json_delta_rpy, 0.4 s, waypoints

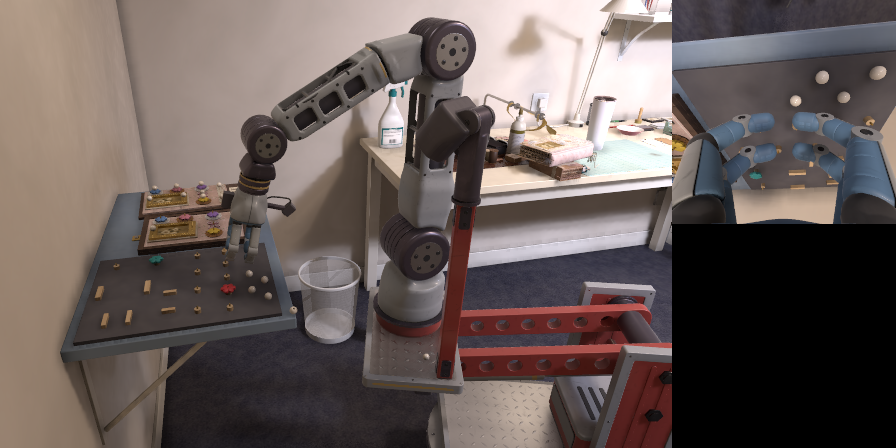R 680 153 870, 25 7 -96, -29 96 0, 17, tips 19 -17 131, 18 16 131, -18 16 130, -18 -16 130. Base. Camera 387 1019 1382, 9 -89 -44, -99 -11 0

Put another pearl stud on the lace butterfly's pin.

{"arm": {"position": {"x": -5.0, "y": 14.9, "z": -17.5}, "rotation": {"roll": 0.6, "pitch": 0.1, "yaw": 2.7}, "thumb": {"thumb_x": 0.0, "thumb_y": -0.2, "thumb_z": 0.1}, "index": {"index_x": 0.0, "index_y": 0.6, "index_z": 0.1}, "middle": {"middle_x": 0.0, "middle_y": 0.4, "middle_z": 0.7}, "ring": {"ring_x": 0.0, "ring_y": 0.4, "ring_z": 0.7}}, "base": {"forward": 0.2, "left": 0.1, "turn_left": 0.0}}
